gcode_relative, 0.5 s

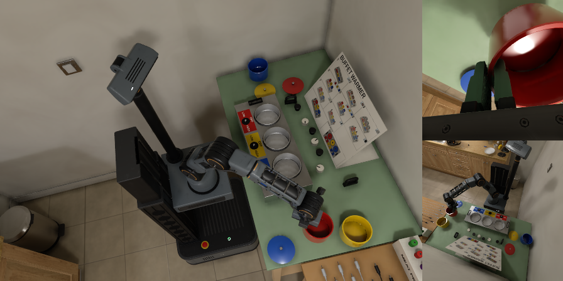R 430 -341 976, -1 1 -100, 79 -61 -1, 8. Base. Camera 221 -650 2240, -5 51 -86, 97 -20 -17

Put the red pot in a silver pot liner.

G91 G1 X-7.5 Y120.3 Z56.2 A0.1 B0.3 C2.0 S0.0
